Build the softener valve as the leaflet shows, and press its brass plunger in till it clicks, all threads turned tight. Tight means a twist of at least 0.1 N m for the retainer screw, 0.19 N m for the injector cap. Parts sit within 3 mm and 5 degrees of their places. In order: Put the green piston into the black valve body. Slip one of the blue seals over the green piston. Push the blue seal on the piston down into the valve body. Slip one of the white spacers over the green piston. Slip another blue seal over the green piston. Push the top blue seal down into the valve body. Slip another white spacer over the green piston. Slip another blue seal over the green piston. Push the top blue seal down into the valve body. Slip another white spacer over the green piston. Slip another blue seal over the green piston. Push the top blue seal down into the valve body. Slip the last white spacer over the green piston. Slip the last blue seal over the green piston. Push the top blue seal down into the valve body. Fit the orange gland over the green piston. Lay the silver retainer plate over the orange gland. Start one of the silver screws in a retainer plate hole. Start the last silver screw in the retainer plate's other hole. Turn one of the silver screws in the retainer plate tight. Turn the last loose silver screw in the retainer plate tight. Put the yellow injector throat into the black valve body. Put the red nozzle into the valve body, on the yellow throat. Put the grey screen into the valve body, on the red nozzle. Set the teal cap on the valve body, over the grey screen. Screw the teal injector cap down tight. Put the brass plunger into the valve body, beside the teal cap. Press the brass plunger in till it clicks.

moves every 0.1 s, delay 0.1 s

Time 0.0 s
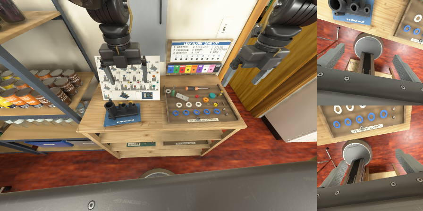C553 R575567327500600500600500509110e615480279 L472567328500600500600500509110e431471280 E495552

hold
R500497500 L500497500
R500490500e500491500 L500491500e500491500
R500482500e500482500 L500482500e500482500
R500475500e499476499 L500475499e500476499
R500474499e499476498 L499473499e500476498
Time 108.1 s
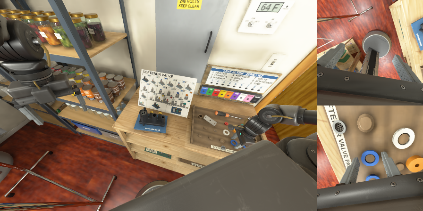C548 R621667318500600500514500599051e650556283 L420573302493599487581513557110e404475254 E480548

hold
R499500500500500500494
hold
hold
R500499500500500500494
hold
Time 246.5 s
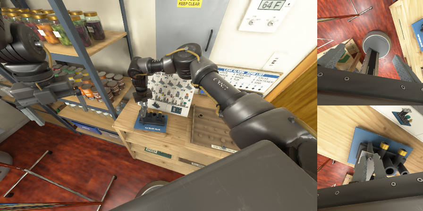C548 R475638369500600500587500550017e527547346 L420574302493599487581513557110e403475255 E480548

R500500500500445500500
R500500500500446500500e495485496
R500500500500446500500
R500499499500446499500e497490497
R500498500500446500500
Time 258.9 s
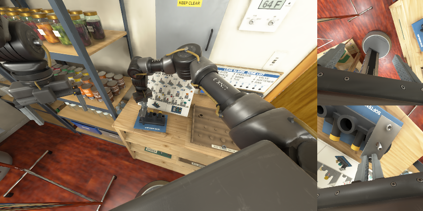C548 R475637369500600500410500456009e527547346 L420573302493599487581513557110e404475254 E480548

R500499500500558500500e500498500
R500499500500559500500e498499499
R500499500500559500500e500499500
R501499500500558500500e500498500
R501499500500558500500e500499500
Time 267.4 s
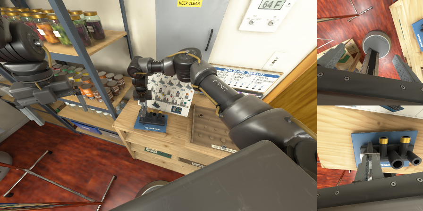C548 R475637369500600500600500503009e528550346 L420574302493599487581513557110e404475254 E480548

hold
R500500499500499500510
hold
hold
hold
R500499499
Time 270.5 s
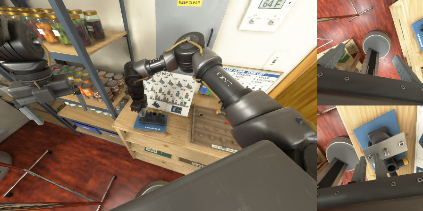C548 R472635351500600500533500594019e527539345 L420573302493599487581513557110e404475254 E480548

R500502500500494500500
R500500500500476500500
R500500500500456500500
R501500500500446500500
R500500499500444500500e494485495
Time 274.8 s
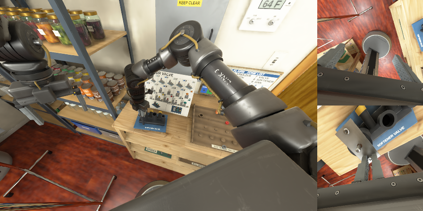C548 R472636351500600500580500440009e523531342 L420573302493599487581513557110e404475254 E480548

R500500500500555500500
R500500500500556501500
R500500500500556501500
R500500500500556500500
R500500500500557500500
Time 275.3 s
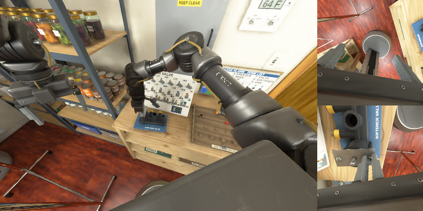C548 R472636351500600500494500400009e527538344 L420573302493599487581513557110e404475254 E480548

R500500500500557500500
R500500500500557500500e503509502
R500500500500556500500e500501500
R500500500500556500500
R500500500500556500500e500499500
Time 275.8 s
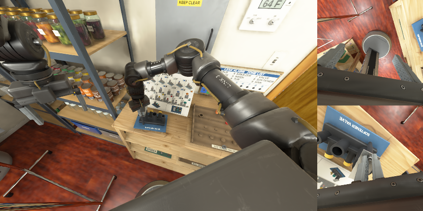C548 R472636351500600500412500452009e528543346 L420573302493599487581513557110e404475254 E480548

R500500500500557500500
R500500500500556500500e498497499
R501500500500557500500
R501500500500556500500e498499499
R501500500500556500500e498498499
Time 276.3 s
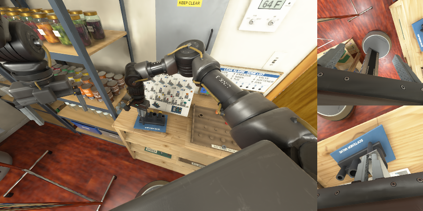C548 R472637351500600500413500549009e528544346 L420573302493599487581513557110e404475255 E480548

R501500500500556500500e499495499
R501500500500556500500e498499499
R501500500500557500500e500501500
R501500500500557500500e500500500
R501500500500557500500e500499500
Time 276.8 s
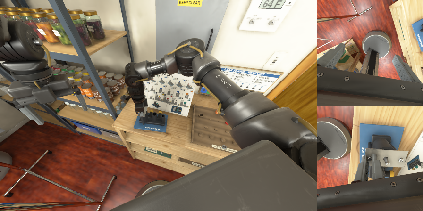C548 R472637351500600500495500600009e528543346 L420573302493599487581513557110e404475254 E480548

R501500500500556500500e500500500
R501499500500556500500e500501500
R501499500500556500500
R501499500500544500500
R501499500500524500500
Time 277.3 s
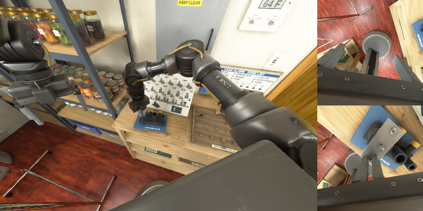C548 R472636351500600500581500559009e529544346 L420573302494599487581513557110e404475254 E480548

hold
hold
hold
R501500500500499500510
R501500500500500500508
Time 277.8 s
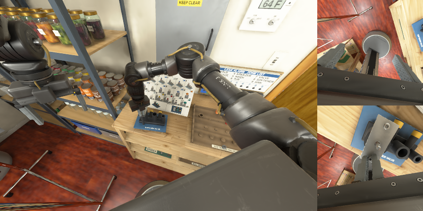C548 R472637351500600500587500549009e529546346 L420573302493599487581513557110e404475254 E480548

hold
hold
R499500499500487500500
R499500499500466500500e497489498
R500500500500450500500
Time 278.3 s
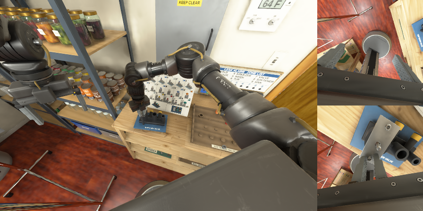C548 R472637351500600500580500560017e529546346 L420573302493599487581513557110e404475254 E480548

R500499500500444499500
R500500499500443500500
R500500500500443500500e495484496
R501500500500443500500
R500499500500443500500
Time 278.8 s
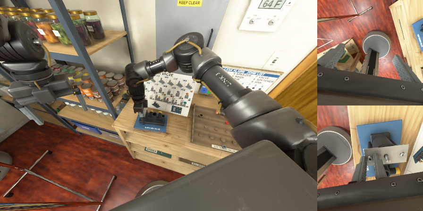C548 R472637351500600500493500600017e527539345 L420573302493599487581513557110e404475254 E480548

R500500500500444500500
R500499500500443500500
R500500500500444500500
R500500500500443500500e497496498
R500500499500443500500e500500500
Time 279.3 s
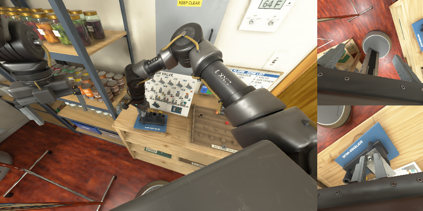C548 R472637351500600500412500547017e524533342 L420573302493599487581513557110e404475254 E480548

R500500500500443500500e501502501
R500500500500444500500
R500500500500443500500e500500500
R500499499500443500500e502502501
R500500500500443500500
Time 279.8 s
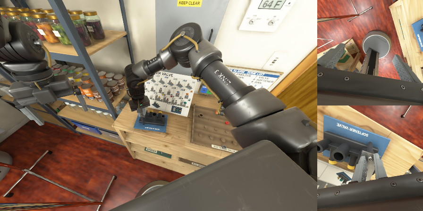C548 R472637351500600500413500450017e523533342 L420574302493599487581513557110e404475255 E480548

R500500500500443500500e500500500
R500500500500443500500
R501500500500443500500e502501501
R500499500500443500500e502501501
R500500500500443500500e502501501
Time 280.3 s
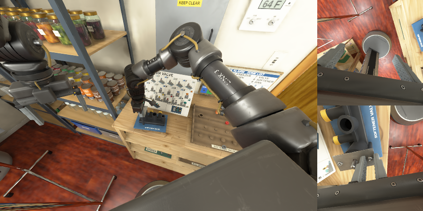C548 R472637351500600500497500400017e523532342 L420573302493599487581513557110e404475255 E480548

R500500500500443500500e500500500
R500500500500443500500e501499500
R500499500500444500500e500500500
R500500500500443500500
R500500499500442500500
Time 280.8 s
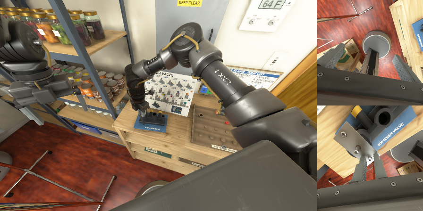C548 R472637351500600500583500445017e524533342 L420573302493599487581513557110e404475254 E480548

R500500500500455500500
R500499500500478500500
R500500500500494500500
hold
R500500500500500500483
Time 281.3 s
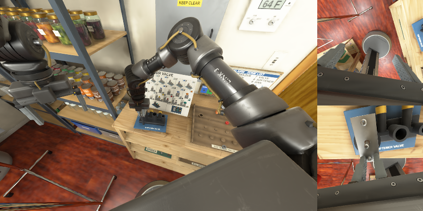C548 R472637351500600500600500493017e522529341 L420573302493599487581513557110e404475254 E480548

hold
hold
hold
hold
hold
R501500500500513500500
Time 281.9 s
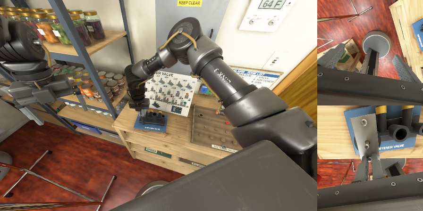C548 R472637351500600500600500493009e522529341 L420573302493599487581513557110e404475254 E480548

R501500500500535500500
R501500500500551500500
R500500500500557500500
R500500500500558500500
R500500500500559501500
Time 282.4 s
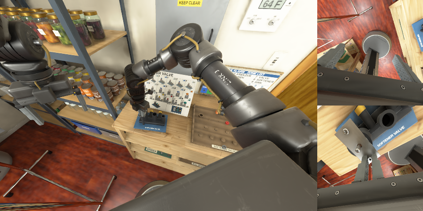C548 R472637351500600500577500436009e524534343 L420573302493599487581513557110e404475254 E480548

R500500500500559501500
R501500500500558500500
R501500500500559500500
R501499500500558500500
R501499500500558500500e501507501
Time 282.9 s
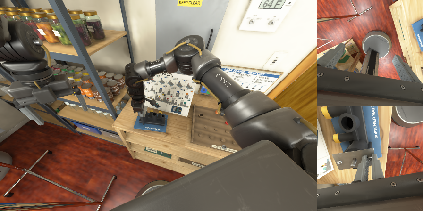C548 R472637351500600500482500402009e528542345 L420573302493599487581513557110e404475254 E480548

R501499500500558500500e500501500
R500499500500558500500e500500500
R501499500500559500500e500500500
R501499500500558500500e500500500
R501499500500558500500e500500500
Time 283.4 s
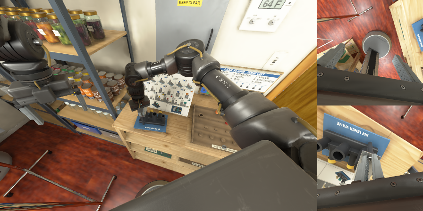C548 R472637351500600500406500466009e528544346 L420573302493599487581513557110e404475254 E480548

R501499500500559500500e498498499
R501499500500559500500e500501500
R501499500500559500500e498499499
R501499500500558500500e500500500
R501499500500558500500e498497499
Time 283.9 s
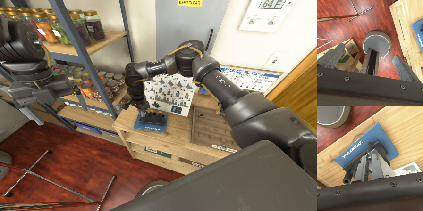C548 R472637351500600500424500565009e528544346 L420573302493599487581513557110e404475254 E480548

R501499500500558500500e500500500
R501499500500559500500e498498499
R501499500500559500500
R501499500500558500500e500500500
R501499500500559500500e500501500
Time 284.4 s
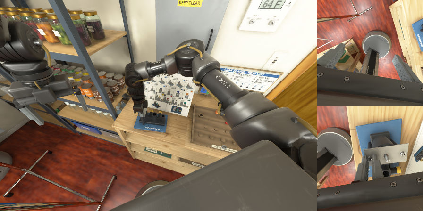C548 R472637351500600500517500599009e529545346 L420573302493599487581513557110e404475254 E480548

R500499500500559500500
R500499500500558500500e500502500
R501499500500545500500
R501499500500524500500
hold
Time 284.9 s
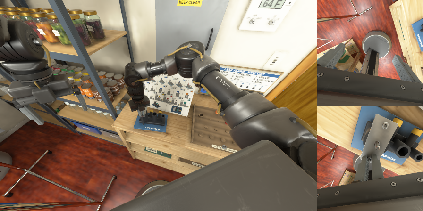C548 R472637351500600500592500540009e528545346 L420573302493599487581513557110e404475254 E480548

hold
hold
R501499500500499500510
R501499500500499500508
hold
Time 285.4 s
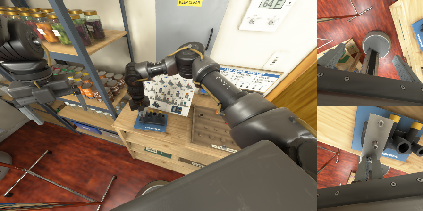C548 R472637351500600500594500534012e529546346 L420573302493599487581513557110e404475254 E480548

R500500499500500500500
R499501499500488500500
R499501500500465500500e496490498
R500500500500448500500
R500499499500443500500
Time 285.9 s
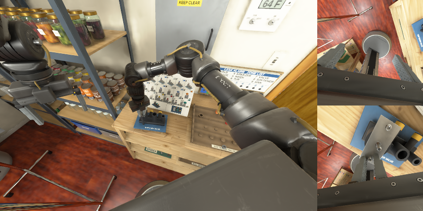C548 R472637351500600500579500562017e528545346 L420573302493599487581513557110e404475254 E480548

R500500499500442500500
R500499500500441500500e495485496
R501500501500441500500
R500500500500442500500e494485495
R500500499500442500500
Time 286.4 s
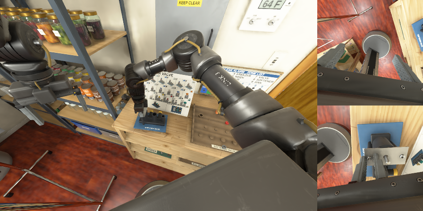C548 R472637351500600500487500599017e526538344 L420573302493599487581513557110e404475254 E480548

R500499500500441500500
R500499500500442500500e497492497
R500499500500441500500e499497499
R500500500500442500500e500500500
R500500500500441500500e500501500
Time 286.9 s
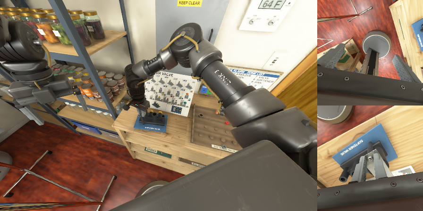C548 R472637351500600500407500538017e524533342 L420573302493599487581513557110e404475254 E480548

R500500500500441500500e500500500
R500500499500442500500e500499500
R500500500500442500500e500500500
R500500500500442500500e502502501
R500500500500441500500e501499500
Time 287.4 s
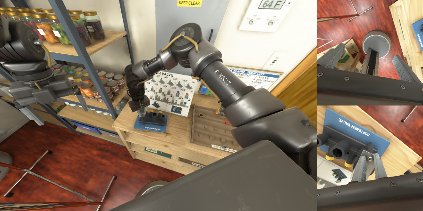C548 R472637351500600500421500439017e523533342 L420573302493599487581513557110e404475255 E480548

R500500500500441500500e500500500
R500500499500441500500e500499500
R500500500500442500500e502501501
R500499500500441500500e500499500
R500500500500442500500e499498499
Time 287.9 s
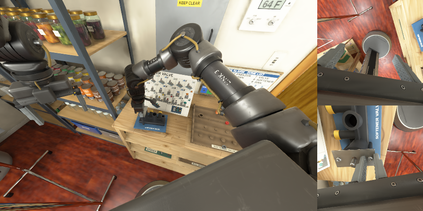C548 R472637351500600500513500401017e524533342 L420573302493599487581513557110e404475255 E480548

R500500500500441500500e500500500
R500500500500441500500
R500500500500442500500
R500499500500441500500
R501499500500454500500
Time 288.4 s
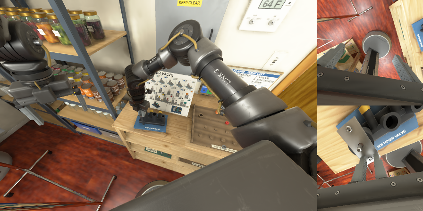C548 R472637351500600500593500462017e522531341 L420573302493599487581513557110e404475254 E480548

R500499500500477500500
R500500500500494500500
hold
R501500500500500500483
hold
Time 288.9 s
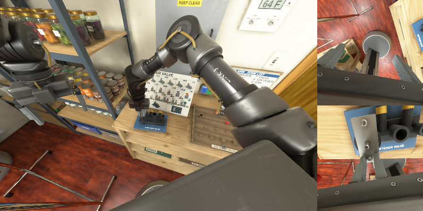C548 R472637351500600500600500493017e521528340 L420573302493599487581513557110e404475254 E480548

hold
hold
hold
hold
R501500499500513499500
R500500499500535499500
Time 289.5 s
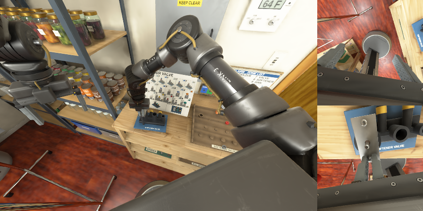C548 R472637351499600500600501493010e521528340 L420573302493599487581513557110e404475254 E480548

R500500499500552500500
R500500499500558501500
R500500499500559501500
R500500500500559500500
R500500500500558500500
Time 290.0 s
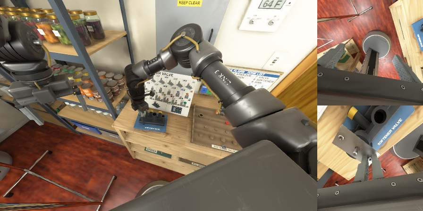C548 R472637351500600501561500421010e524534343 L420573302493599487581513557110e404475254 E480548

R500500500500559501500
R500500500500559501500
R500500500500558501500
R500500500500558500500
R500500500500559500500e503508502
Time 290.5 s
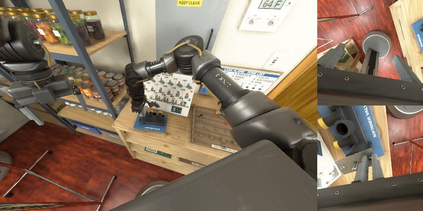C548 R472637351500600500463500407010e528542345 L420573302493599487581513557110e404475254 E480548

R500500500500558500500e502502501
R500500500500558500500e500500500
R500500500500559500500e500500500
R500500500500558500500e500498500
R500500500500559500500e500500500
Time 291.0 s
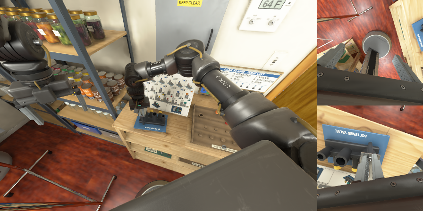C548 R472637351500600500401500486010e528544346 L420573302493599487581513557110e404475254 E480548

R501500500500558500500e500500500
R501500500500559500500e500502500
R501500500500558500500e500500500
R501499500500559500500e500501500
R501499500500559500500e498497499
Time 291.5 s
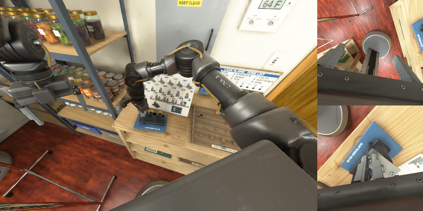C548 R472637351500600500438500579010e528544346 L420573302493599487581513557110e404475254 E480548

R501499500500558500500
R501499500500558500500e500500500
R501499500500559500500e500501500
R501499500500559500500e499496499
R501499500500559500500
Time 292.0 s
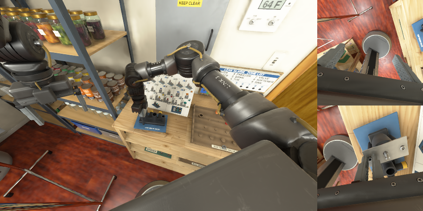C548 R472637351500600500537500593010e528545346 L420574302493599487581513557110e404475255 E480548

R501499500500559500500e502506501
R501499500500546500500
R501499500500523500500
R501499499500507500500
hold
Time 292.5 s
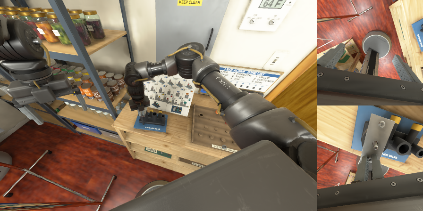C548 R472637351500600500594500535010e529546346 L420573302493599487581513557110e404475254 E480548

hold
R501499499500499500510
R501500499500499500507
hold
R500500500
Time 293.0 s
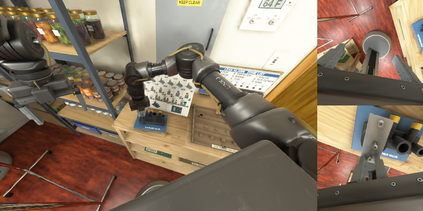C548 R472637351500600500594500534018e529547346 L420573302493599487581513557110e404475254 E480548

R500500500500496500500
R500500500500477500500
R500500500500456500500
R499500500500444500500
R500500500500442500500e495485497
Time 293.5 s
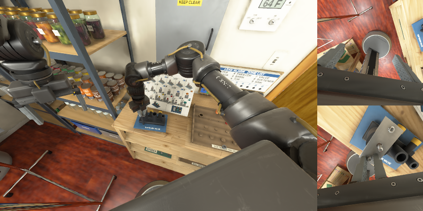C548 R472637351500600500572500569017e529545346 L420573302493599487581513557110e404475254 E480548

R500499499500441500500
R500499500500441500500
R500500500500442500500e495486496
R500500500500442500500
R500500500500442500500
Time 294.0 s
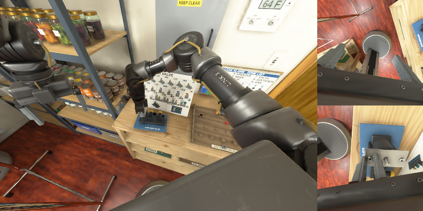C548 R472637351500600500476500597017e526538344 L420573302493599487581513557110e404475254 E480548

R500500500500442500500
R500499500501442500500
R500499500500441500500e497492497
R500500500500441500500e498499499
R500500500500442500500e501502501
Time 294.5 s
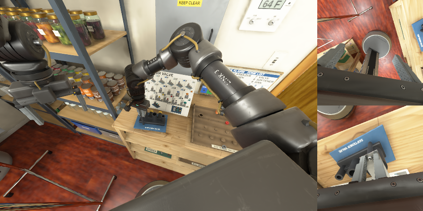C548 R472637352500600500404500528017e523533342 L420573302493599487581513557110e404475255 E480548

R501500500500441500500
R500500500500441500500e500500500
R500500499500442500500e500501500
R500500499500442500500e502501501
R500500500500442500500e502501501
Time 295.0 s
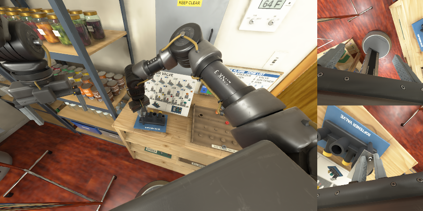C548 R472637351500600500428500431017e523533342 L420573302493599487581513557110e404475254 E480548

R500500500500442500500e502501501
R500500500500441500500e501499500
R500499500500441500500e500500500
R500500500500441500500
R500500500500442500500e500500500
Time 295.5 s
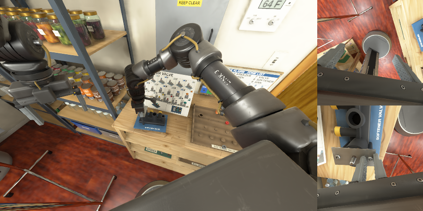C548 R472637351500600500524500403017e523533342 L420573302493599487581513557110e404475254 E480548

R500500500500442500500e500500500
R501500500500442500500e501502501
R500500500500441500500
R500500500500445500500
R500499500500465500500
